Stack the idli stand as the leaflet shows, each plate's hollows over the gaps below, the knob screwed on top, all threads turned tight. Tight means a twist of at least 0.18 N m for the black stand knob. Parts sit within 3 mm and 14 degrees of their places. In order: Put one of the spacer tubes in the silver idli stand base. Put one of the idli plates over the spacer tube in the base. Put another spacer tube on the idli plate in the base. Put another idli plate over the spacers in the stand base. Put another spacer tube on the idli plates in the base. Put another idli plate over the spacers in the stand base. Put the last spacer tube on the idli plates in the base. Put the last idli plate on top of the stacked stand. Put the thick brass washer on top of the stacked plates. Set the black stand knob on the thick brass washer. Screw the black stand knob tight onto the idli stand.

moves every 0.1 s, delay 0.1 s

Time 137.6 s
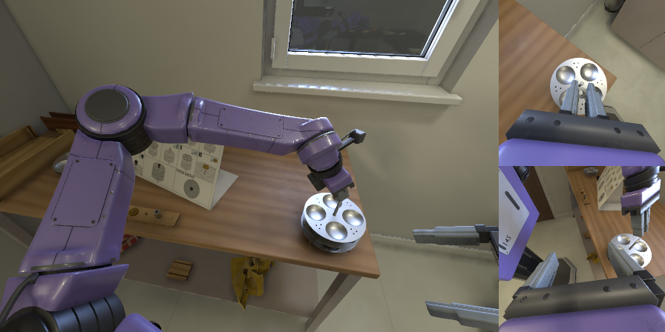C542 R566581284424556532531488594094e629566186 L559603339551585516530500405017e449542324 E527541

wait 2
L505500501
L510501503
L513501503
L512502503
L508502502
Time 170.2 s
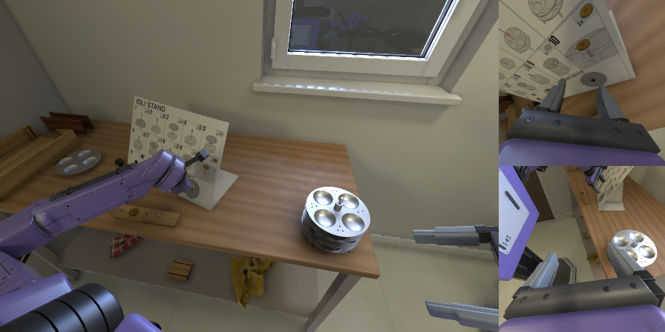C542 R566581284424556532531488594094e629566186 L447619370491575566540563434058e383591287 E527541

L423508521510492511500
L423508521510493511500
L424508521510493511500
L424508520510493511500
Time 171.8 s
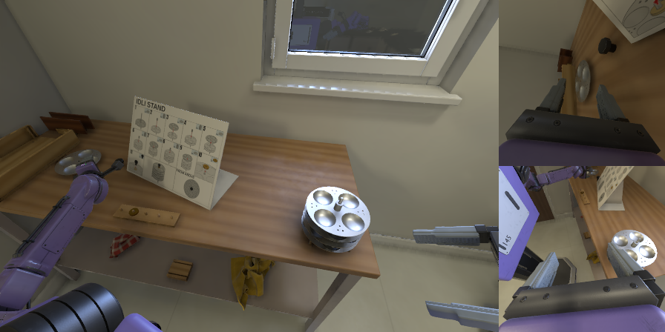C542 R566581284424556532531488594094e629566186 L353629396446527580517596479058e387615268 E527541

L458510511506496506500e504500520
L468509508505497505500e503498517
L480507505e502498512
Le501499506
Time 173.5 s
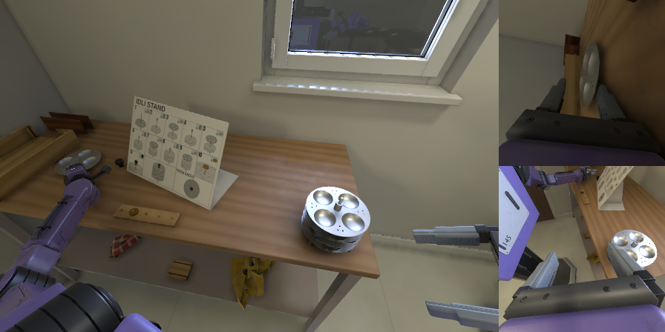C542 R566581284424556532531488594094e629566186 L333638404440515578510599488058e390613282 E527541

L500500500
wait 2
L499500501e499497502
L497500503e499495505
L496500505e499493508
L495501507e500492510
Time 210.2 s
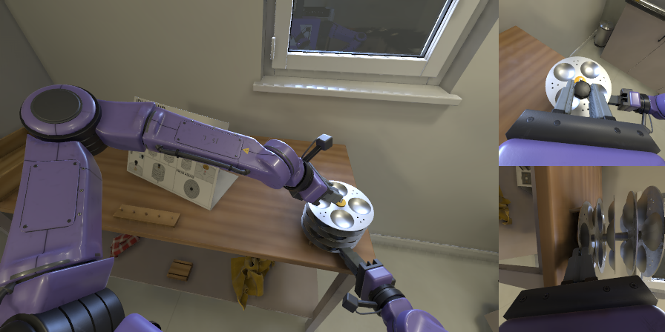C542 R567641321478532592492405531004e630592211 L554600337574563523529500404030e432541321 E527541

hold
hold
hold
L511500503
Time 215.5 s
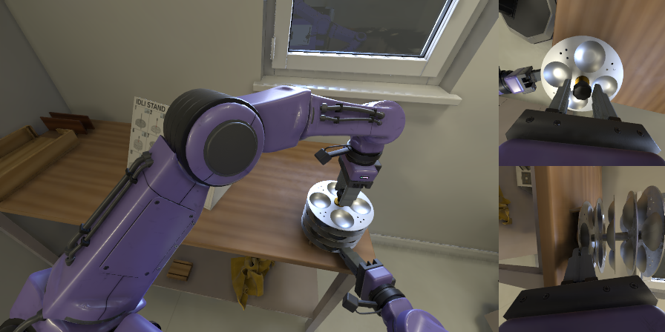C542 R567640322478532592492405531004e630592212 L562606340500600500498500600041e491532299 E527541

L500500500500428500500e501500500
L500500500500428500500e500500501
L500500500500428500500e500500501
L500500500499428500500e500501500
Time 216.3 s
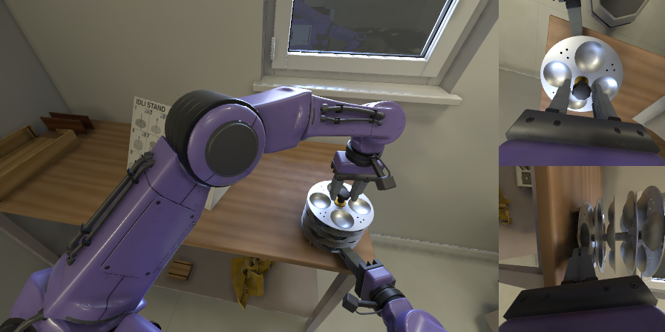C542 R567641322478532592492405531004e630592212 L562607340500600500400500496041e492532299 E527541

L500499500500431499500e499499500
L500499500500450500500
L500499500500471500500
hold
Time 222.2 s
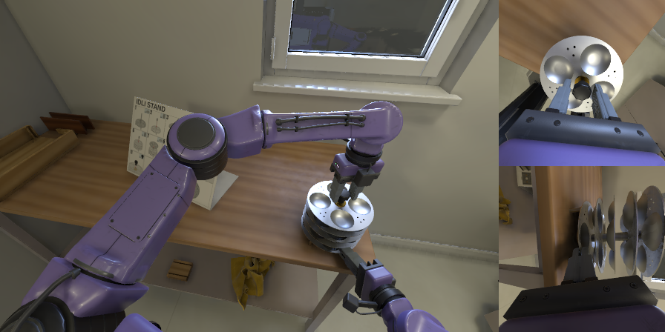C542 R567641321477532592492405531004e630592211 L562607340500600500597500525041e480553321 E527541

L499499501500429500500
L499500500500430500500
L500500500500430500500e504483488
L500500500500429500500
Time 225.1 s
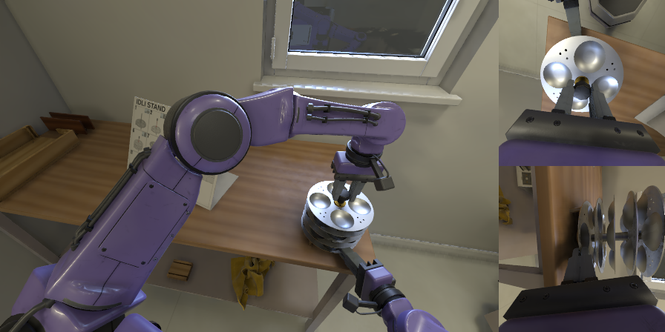C542 R567641321477532592492405531004e630592211 L562607340500600500402500519030e487535306 E527541

L500501500500575500500e489514518
L500501500500575500500
L500501500499575500500
L500501500499575500500e492518517
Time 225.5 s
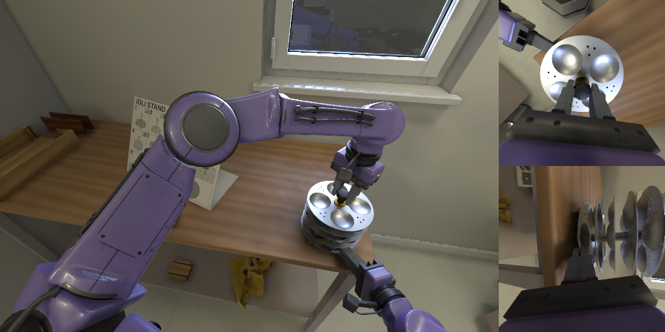C542 R567641321477532592492405531004e630592211 L562607340500600500448500585030e484539311 E527541

L500501500500575500500
L500501500500575500500
L500501500500575500500e494520514
L500501500500575500500
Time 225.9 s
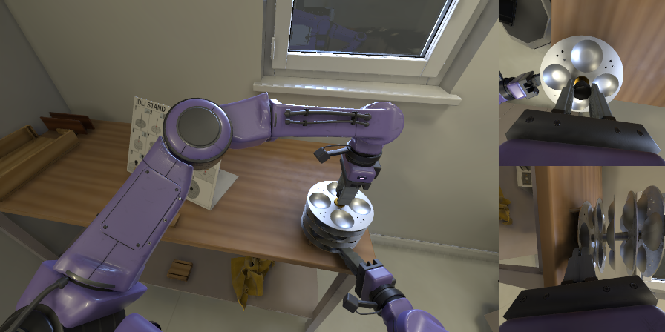C542 R567641321477532592492405531004e630592211 L562607340500600500528500596030e482544316 E527541

L500501500500575500500
L500501500500575500500e497520511
L500501500500575500500
L500501500500575500500e498522510
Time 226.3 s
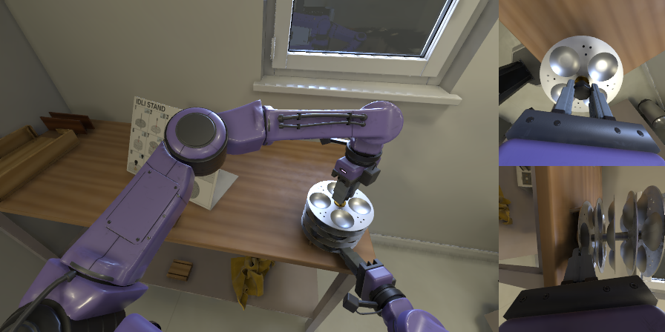C542 R567640321477532592492405531004e630592211 L562607340500600500590500544030e480550320 E527541

L500501500500575500500
L500501500500575500500e500523508
L500501500500575500500
L500501500500575500500
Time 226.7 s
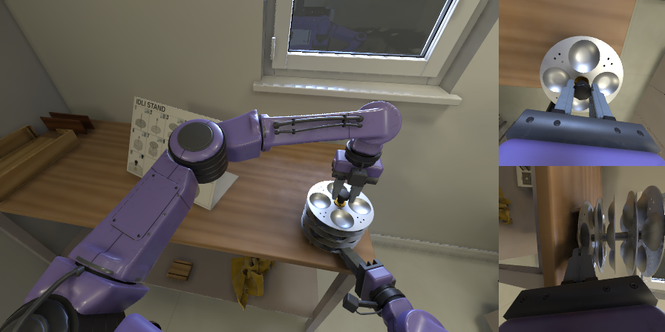C542 R567641321477532592492405531004e630592211 L562607340500600500593500464030e480557323 E527541

L500501500500575500500e502521504
L500501500500575500500
L500501500500575500500e503524503
L500501500501563500500
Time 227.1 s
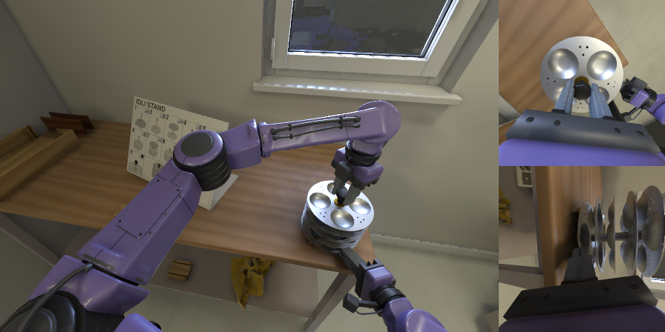C542 R567640321477532592492405531004e630592211 L562607340500600500536500407030e480563324 E527541

L500501500501541500500
hold
hold
hold
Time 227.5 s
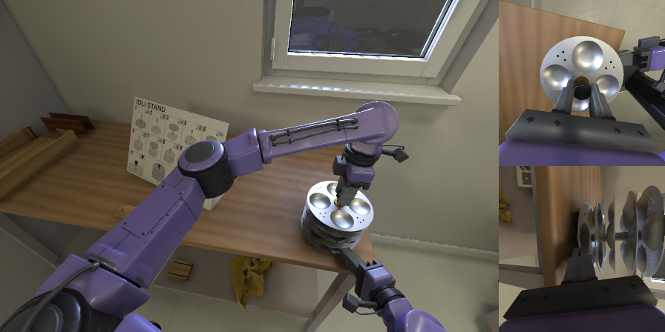C542 R567641321477532592492405531004e630592212 L562607340500600500482500402030e481568325 E527541

hold
L500500500500500500511
hold
hold
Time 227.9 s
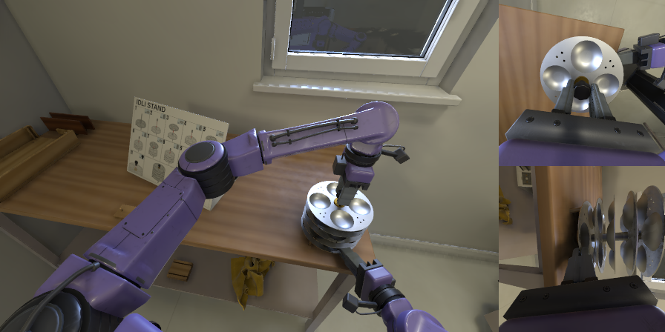C542 R567641321477532592492405531004e630592212 L562607340500600499480500402037e481568325 E527541

L500500500
L500500500501496500500
L500500500501477500500
L500500500500455500500e498488499
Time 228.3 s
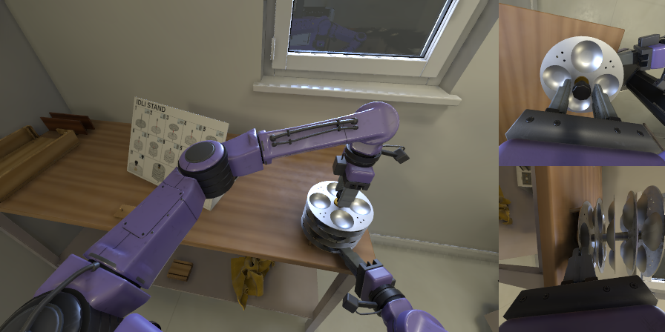C542 R567641321477532592492405531004e630592211 L562607340500600500483500402041e481568325 E527541

L500500500500438500500
L500500501500430500500e498482497
L500499501500427500500
L499499501500426500500e498481496
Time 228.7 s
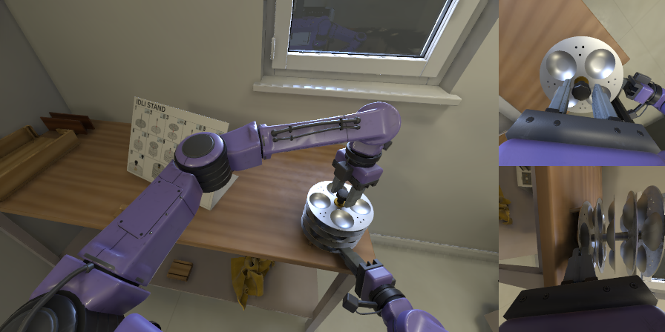C542 R567641321477532592492405531004e630592212 L562607340500600500546500411041e480563324 E527541

L499499500500425500500
L500500500500425500500
L500500500500426500500e500481493
L500500500500426500500
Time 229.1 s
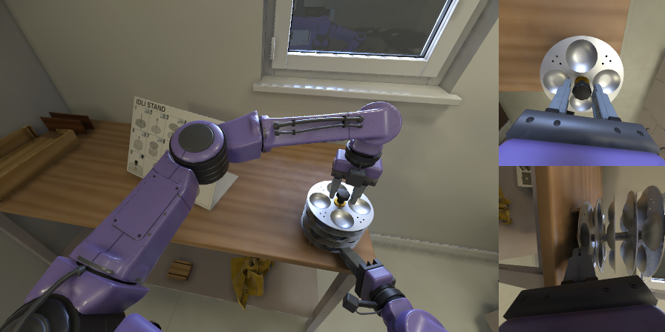C542 R567641322477532592492405531004e630592212 L562607340500600500597500474041e480557323 E527541

L500500500500426500500
L500500500500426500500e502481491
L500499501500425500500
L500499501500425500500
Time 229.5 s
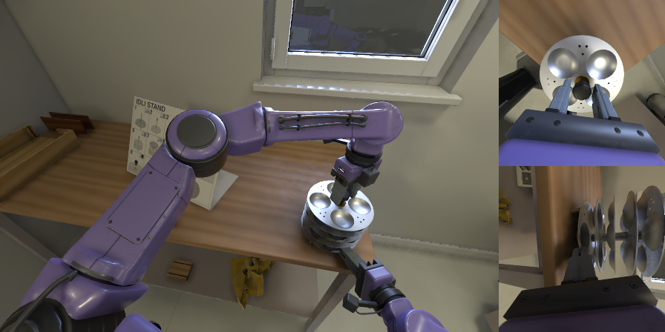C542 R567641322477532592492405531004e630592212 L562607340500600500585500553041e481550320 E527541

L500500501500425500500e503484489
L499500500500426500500
L499500500500426500500
L500499500500426500500
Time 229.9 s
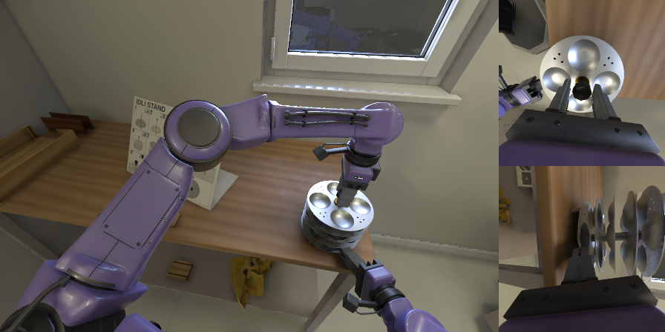C542 R567641321477532592492405531004e630592212 L562607340500600500518500598041e482545316 E527541

L500499500500426500500e506485485
L500500500500426500500
L500500501500426500500
L500500501500425500500
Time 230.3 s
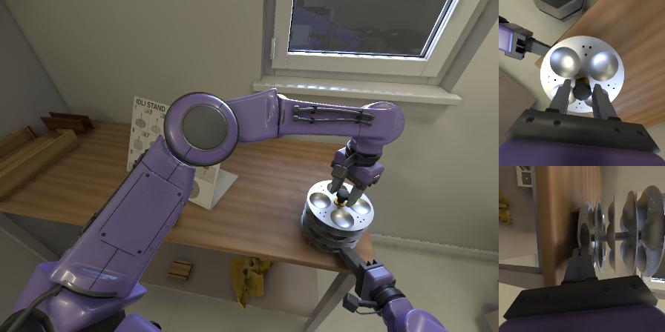C542 R567640321477532592492405531004e630592212 L562607340500600500441500580041e484539311 E527541

L500499501500425500500e508488484
L500499501500425500500
L499500500500426500500
L500500500500430500500
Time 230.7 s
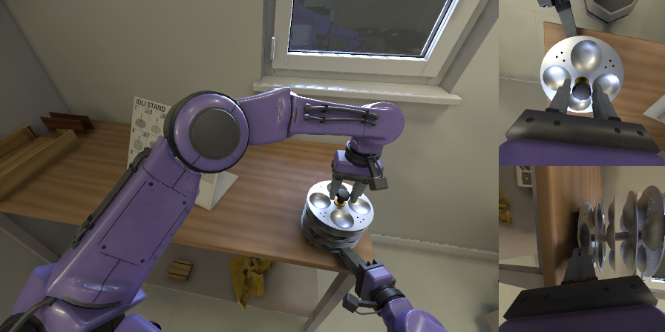C542 R567641322477532592492405531004e630592212 L562607340500600500401500510041e487535306 E527541

L500500500501449500500
L500500500500471500500
hold
L500500501500496500460
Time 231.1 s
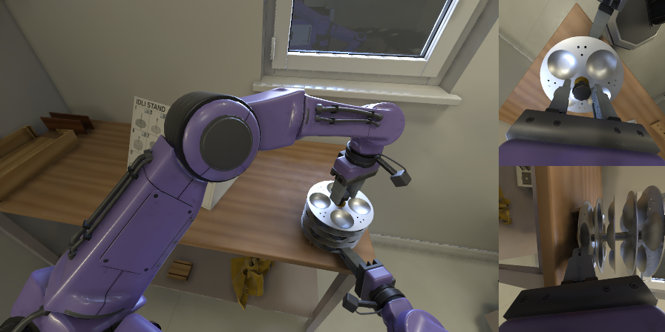C542 R567641322477532592492405531004e630592212 L562607340500600500409500458041e490533301 E527541

L500500501
hold
hold
L500500500500504500500
L500500500500523500500e494503508
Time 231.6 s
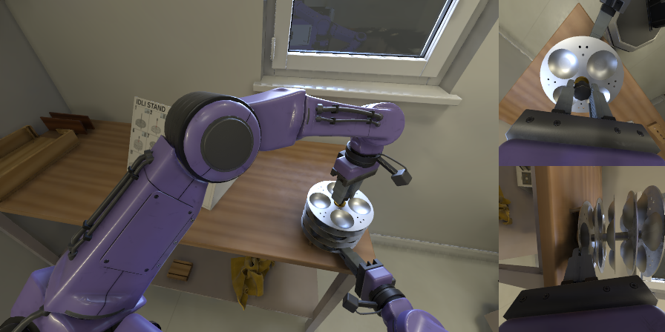C542 R567641322477532592492405531004e630592212 L562607340500600500410500456030e490533301 E527541

L500500500500546500500
L500500500500563500500
L500500500500571500500
L500500500500573500500e489511519
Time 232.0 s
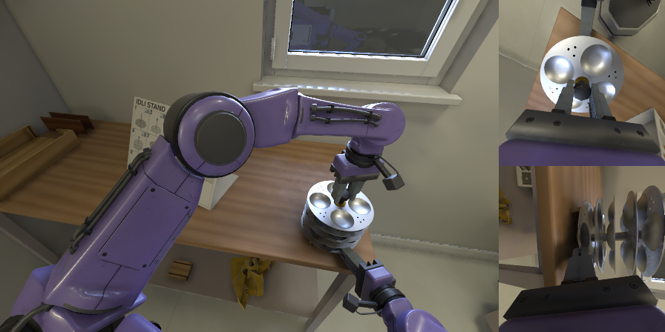C542 R567641321477532592492405531004e630592211 L562607340500600500400500493030e488534304 E527541

L500500500500574500500
L500500500499575500500
L500500500500575500500
L500500500500575500500e491516518
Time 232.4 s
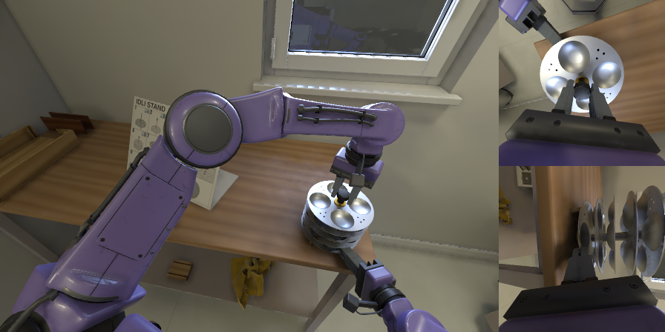C542 R567640321477532592492405531004e630592211 L562607340500600500427500568030e485538309 E527541

L500500500500575500500
L500500500500575500500
L500500500500575500500e494519515
L500500500500575500500
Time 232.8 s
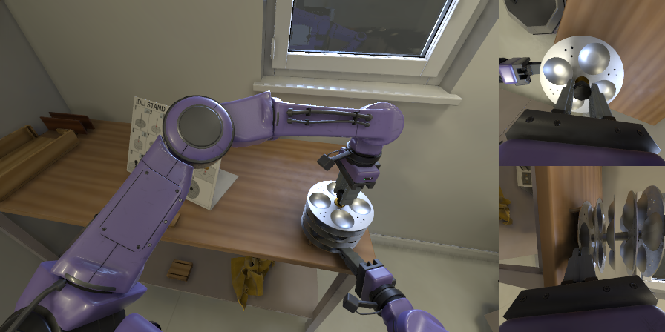C542 R567641321477532592492405531004e630592211 L562607340500600500501500600030e482543315 E527541

L500500500500575500500
L500500500500575500500e496520512
L500500500500574500500
L500500500500574500500
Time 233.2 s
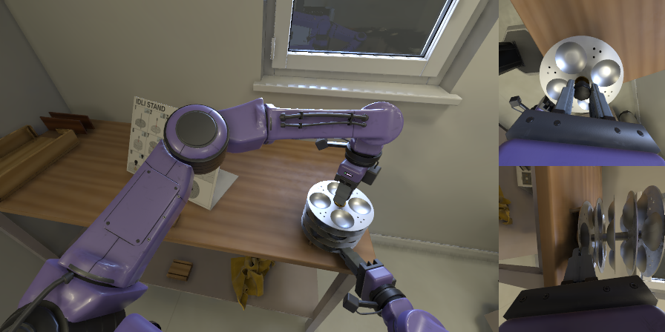C542 R567640321477532592492405531004e630592211 L562607340500600500575500566030e481548319 E527541

L500500500500575500500e498522510
L500500500500575500500
L500500500500575500500
L500500500500575500500e501522507
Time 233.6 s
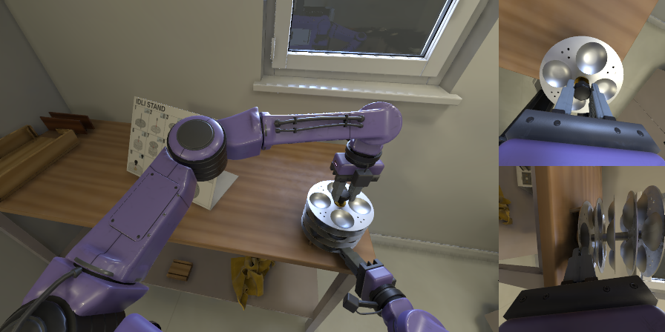C542 R567640321477532592492405531004e630592211 L562607340500600500599500490030e480555322 E527541

L500500500500575501500
L500500500500575501500
L500500500500575500500e502520503
L500500500500575500500
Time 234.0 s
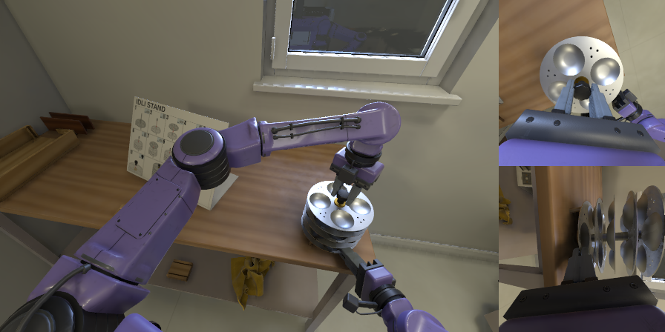C542 R567641321477532592492405531004e630592211 L562607340500600500560500420030e480562324 E527541

L500500500500571500500e503521502
L499500500500552500500
hold
hold
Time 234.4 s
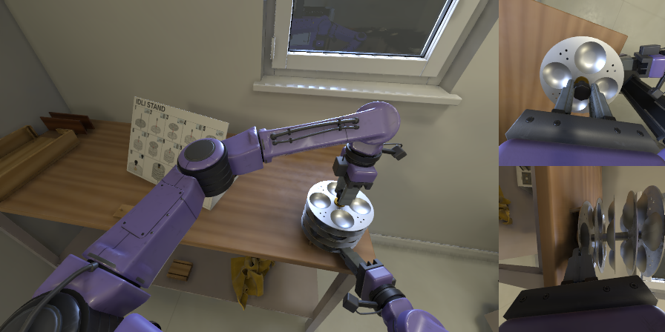C542 R567641321477532592492405531004e630592211 L562607340500600500487500401030e481568324 E527541

hold
hold
hold
L500500500500500500511
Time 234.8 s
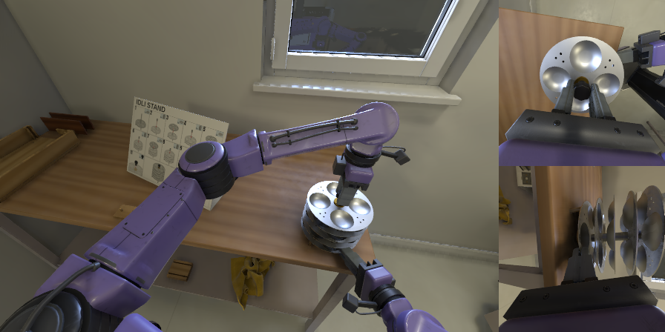C542 R567641321477532592492405531004e630592212 L562608340500600500477500403030e481569325 E527541

hold
hold
hold
L500500500500488500500
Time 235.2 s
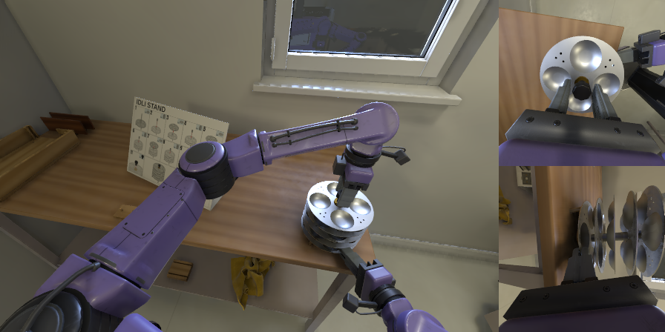C542 R567641321477532592492405531004e630592211 L562608340500600500477500403041e481569325 E527541

L500500500500466500500
L499500500500445500500e497486499
L499500500500432500500
L500500500500427500500
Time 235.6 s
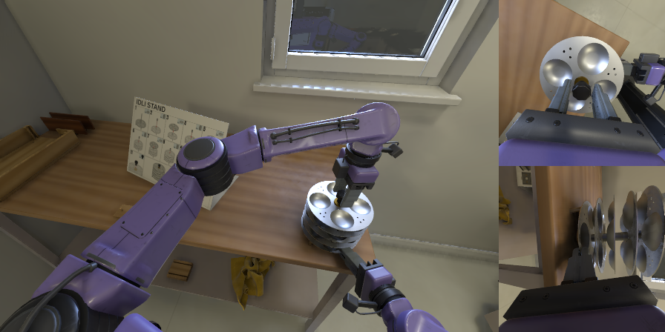C542 R567641322477532592492405531004e630592212 L562608340500600500515500401041e481566324 E527541

L500499501500426500500e498480496
L500499500500425500500
L500499500500425500500e499482495
L500500500500425500500
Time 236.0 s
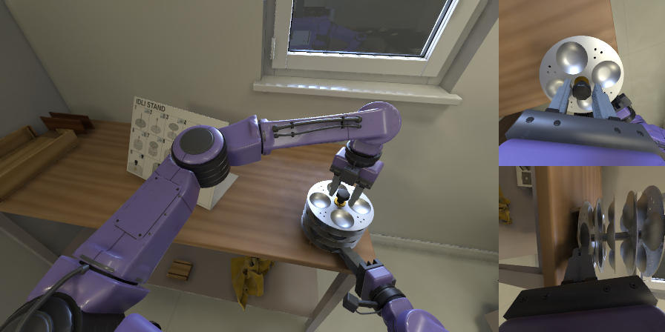C542 R567640322477532592492405531004e630592212 L562607340500600500582500443041e480559323 E527541

L500500500500426500500
L500500500500426500500e501482493
L500499500500425500500
L499500501500425500500
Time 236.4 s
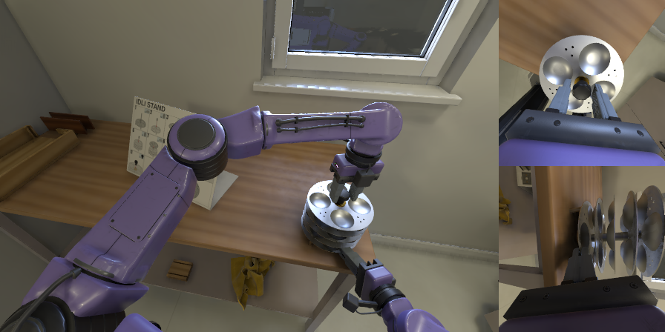C542 R567640322477532592492405531004e630592212 L562607340500600500598500522041e480553321 E527541

L499499501500425500500
L499500501500425500500e503482489
L500499500500425500500
L500500500500425500500
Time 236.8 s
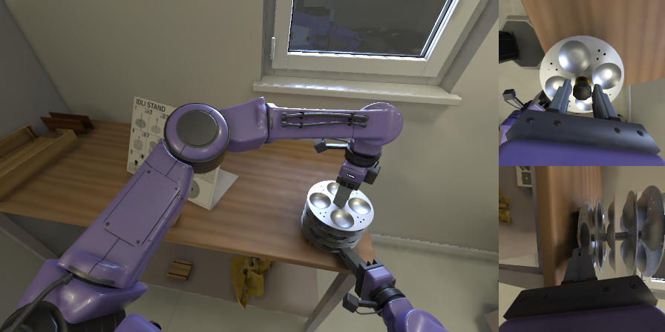C542 R567641322477532592492405531004e630592212 L562607340500600500549500587041e481547318 E527541

L500500500500425500500e506484487
L500500500500425500500
L500500500500426500500
L500499501500426500500
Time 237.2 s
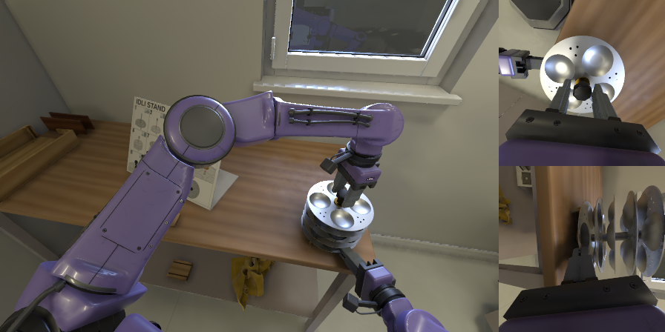C542 R567641322477532592492405531004e630592212 L562608340500600500469500595041e483541314 E527541

L500499501500426500500e508487484
L499499501500425500500
L499500500500425500500
L500500500500425500500
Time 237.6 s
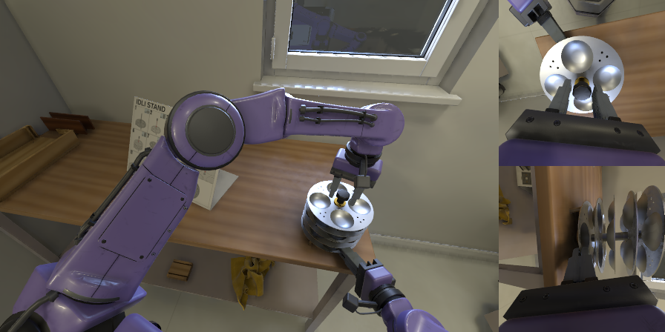C542 R567641322477532592492405531004e630592212 L562607340500600500409500542041e486537308 E527541

L500500500500425500500e510491482
L500500501500438500500
L500499501501460500500
hold
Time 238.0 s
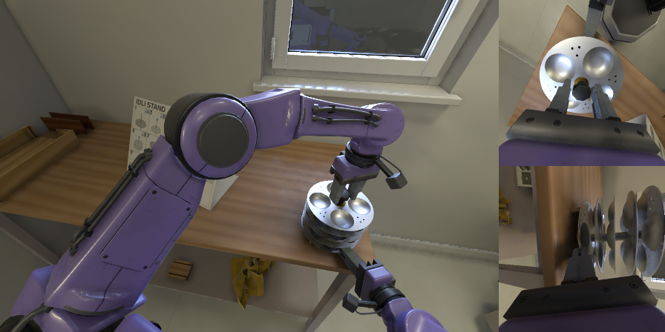C542 R567641322477532592492405531004e630592212 L562608340500600500406500467041e489534303 E527541

L500500500500493500500
L500500500500498499460
hold
L499500500500500500500
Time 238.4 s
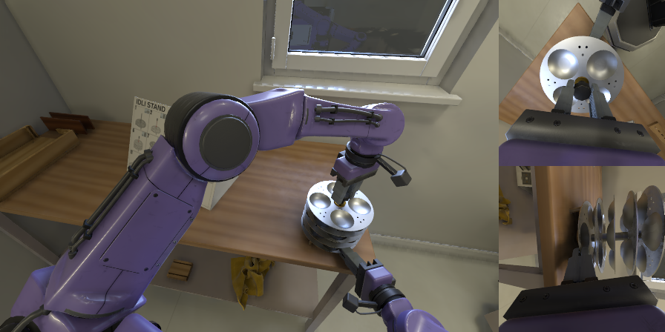C542 R567641321477532592492405531004e630592211 L562607340500600500410500457030e490533301 E527541

hold
L500500500500512500500
L500500500500534500500
L500500500500555500500
L500500500500568500500e488509519
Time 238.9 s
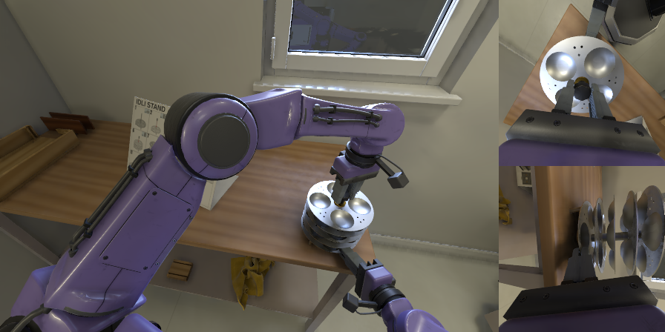C542 R567641321477532592492405531004e630592211 L562607340500600500403500475030e490534302 E527541

L500500500500573500500
L500500500500574500500
L500500500500575500500
L500500500500575500500e490515518
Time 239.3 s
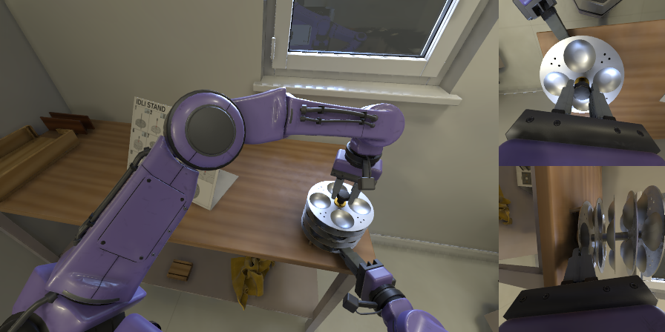C542 R567641321477532592492405531004e630592211 L562608340500600500415500552030e486536308 E527541

L500500500500575500500
L500500500500575500500
L500500500500575501500e493518516
L500500500500575501500
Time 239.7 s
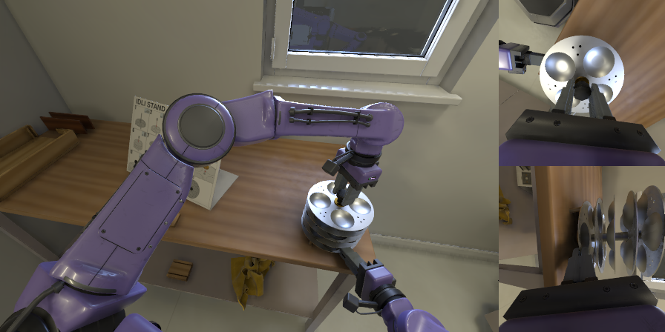C542 R567640321477532592492405531004e630592211 L562607340500600500481500598030e483541313 E527541

L500500500500575500500
L500500500500574500500
L500500500500575500500e495520512
L500500500500575500500
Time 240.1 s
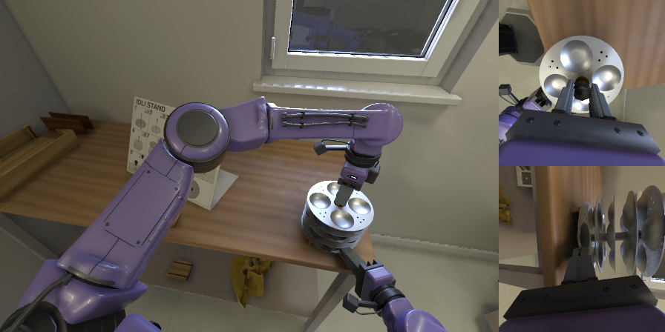C542 R567641321477532592492405531004e630592211 L562608340500600500560500580030e481546317 E527541

L500500500500575500500
L500500500500575500500e498521510
L500500500500575500500
L500500500500575500500
